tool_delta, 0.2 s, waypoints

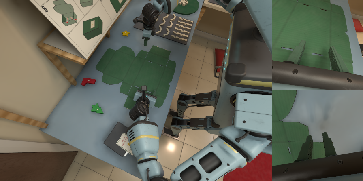R 99 668 669, 0 100 0, 19 0 98, 25. L 110 689 321, 33 52 79, 92 0 -39, 56. Base. Camera 726, 4 91 41, 100 -5 0

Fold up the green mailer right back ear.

R496500528499500521500 L494500503 B500500500
